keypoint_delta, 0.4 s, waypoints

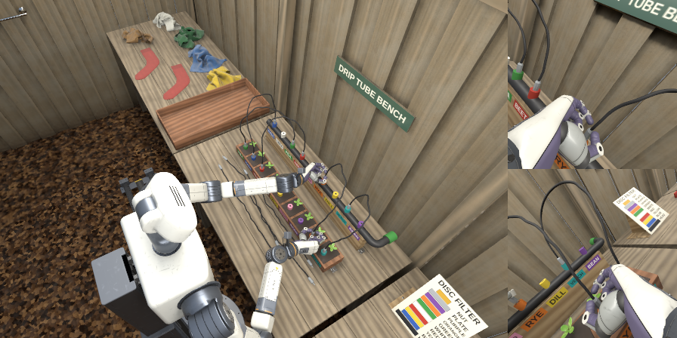R 249 1273 631, 38 33 87, 92 0 -40, 6, tips 18 32 107, 19 60 108, 7 45 62, -10 43 56, -22 42 51. L 322 1194 861, 92 37 -13, -16 5 -99, 7, tips 19 -31 107, 18 -61 109, 6 -45 63, -10 -43 55, -22 -42 50. Base. Camera 2204, -1 80 60, 100 1 0

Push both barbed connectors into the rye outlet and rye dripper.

R501487502502512495494512498t500501500i499501500m500498508r500498506l500498505 L501492500500499504499500495t499499500i500499499m500502509r500503505l501502506 B500500500
